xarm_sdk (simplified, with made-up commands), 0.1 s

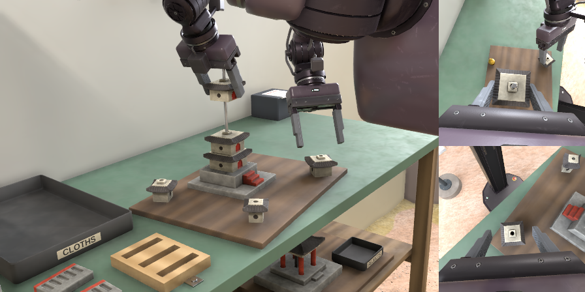R 423 -182 910, -42 26 -87, 54 84 -1, 80. L 526 -2 1041, 14 -48 -87, -96 -28 0, 64. Base. Camera -252 654 1249, 74 -60 -31, -64 -76 -5
right.set_servo_cartesian([422.6, -182.3, 909.9, -179.5, -30.0, 147.2])
right.set_gripper_position(618)
left.set_servo_cartesian([526.1, -1.7, 1040.9, 179.8, -30.0, -73.8])
left.set_gripper_position(498)
base.move(0.0, 0.0, 0.0)

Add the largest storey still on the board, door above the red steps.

right.set_servo_cartesian([422.6, -182.2, 910.2, -179.6, -30.0, 147.2])
left.set_servo_cartesian([526.3, -1.9, 1009.1, 179.9, -30.1, -73.8])
left.set_gripper_position(452)
base.move(0.0, 0.1, 0.0)
